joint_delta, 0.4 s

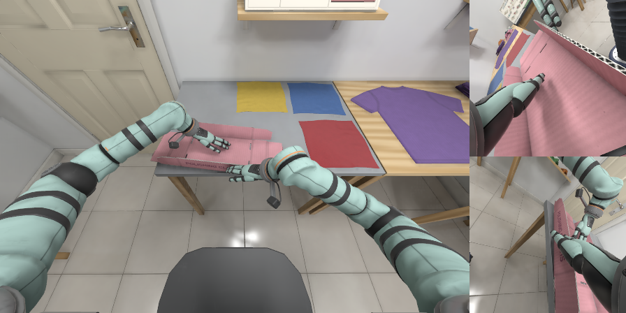R joints 39 35 -40 129 73 -102 46, 383 -48 798, -4 -5 -100, 55 83 -6, 23, tips 47 87 63, 23 120 81, 10 126 89. L joints 60 41 -47 85 100 -79 -24, 552 114 764, 10 13 -99, -6 99 12, 25, tips 47 -87 62, 22 -120 82, 3 -129 85. Torso joints 178. Base. Head 0 45. Camera 178 0 1281, 54 0 -84, 0 -100 0

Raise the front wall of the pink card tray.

R504497513458489532462503t500500500i500500500m488508490 L509494483491491483509484t500500501i502502502m506515513 B500500500
